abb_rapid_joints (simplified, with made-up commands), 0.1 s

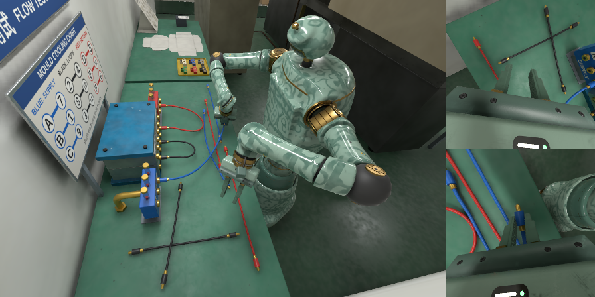R joints 89 27 -101 120 -142 125 -22, 346 -145 45, -11 -34 -94, -96 29 0, 17. L joints 141 68 -130 127 -140 107 -109, 451 391 206, 30 36 -88, 78 -63 0, 34. Torso joints 291. Base. Camera 584 699 790, -19 -65 -74, -98 19 9
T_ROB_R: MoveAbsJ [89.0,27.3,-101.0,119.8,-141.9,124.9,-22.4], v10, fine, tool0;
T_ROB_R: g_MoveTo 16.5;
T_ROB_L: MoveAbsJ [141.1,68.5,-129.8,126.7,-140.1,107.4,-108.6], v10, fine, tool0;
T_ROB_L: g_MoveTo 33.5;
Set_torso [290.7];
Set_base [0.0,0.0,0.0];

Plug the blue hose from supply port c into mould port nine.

T_ROB_R: MoveAbsJ [93.6,24.0,-102.9,118.3,-140.5,124.4,-30.4], v200, fine, tool0;
T_ROB_R: g_MoveTo 0.0;
Set_base [0.0,-0.1,0.0];
